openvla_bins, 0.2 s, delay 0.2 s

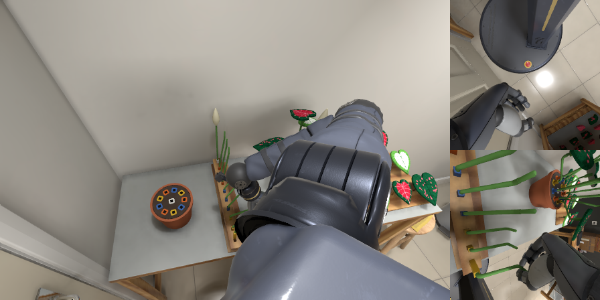R 117 241 710, 8 98 18, 71 -19 68, 0, tips 14 26 123, 19 42 117, 5 35 96, -9 33 67, -20 34 63. L -51 1000 507, 22 97 -7, 9 -9 -99, 21, tips 15 -29 124, 21 -64 125, 4 -65 125, -12 -65 122, -28 -67 109. Base. Head -56 49. Camera 1636, 0 -66 -75

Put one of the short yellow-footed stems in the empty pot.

113 114 125 130 101 101 0 127 128 128 128 128 128 128 128 128 128 128 128 128 128 128 128 128 128 128 128 128 56 128 128 128 128 128 128 128 128 128 128 128 128 128 128 128 128 128 128 128 128
